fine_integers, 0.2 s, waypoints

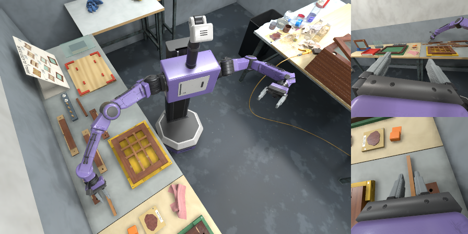R 575 -670 68, 68 19 -71, 26 -96 -1, 28. L 393 349 344, 47 -88 -7, -85 -43 -30, 94. Base. Camera 737 -346 1179, -43 17 -89, 31 95 3
57461,-67014,6836,-27810,-3712,-11527,2800,39283,34896,34435,15295,-12677,17169,9400,0,0,0

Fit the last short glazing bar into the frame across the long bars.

57680,-66947,6118,-27824,-3695,-11562,2800,39253,34894,34448,15286,-12677,17173,9400,-7,0,0
